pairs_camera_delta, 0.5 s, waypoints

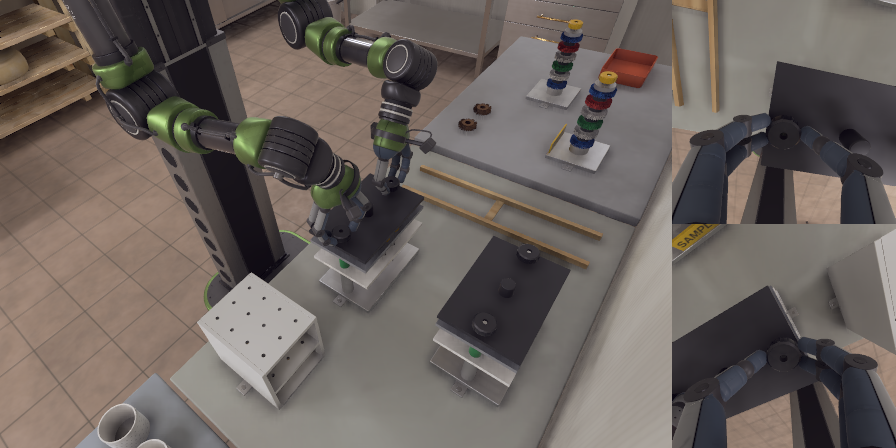R 9 13 800, 8 68 73, -88 39 -27, 33, tips 0 -27 144, 12 23 146, -12 23 146. L 116 -89 883, 9 67 73, -54 65 -53, 32, tips 0 26 144, 12 -23 146, -12 -24 146. Base. Camera 800, -9 -68 -73

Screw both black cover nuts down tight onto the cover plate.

R: position x=+2 y=-1 z=-1 rotation rx=-4.2 ry=-34.2 rz=-37.8 grip=+2 thumb thumb_x=+0 thumb_y=+1 thumb_z=+0 index index_x=+0 index_y=+3 index_z=+0 middle middle_x=+0 middle_y=+3 middle_z=+0 | L: position x=+0 y=+1 z=-2 rotation rx=-4.9 ry=-34.7 rz=-36.8 grip=-1 thumb thumb_x=+0 thumb_y=-1 thumb_z=+0 index index_x=+0 index_y=+0 index_z=+0 middle middle_x=+0 middle_y=+1 middle_z=+0 | base forward=+0 left=+0 turn_left=+0.0
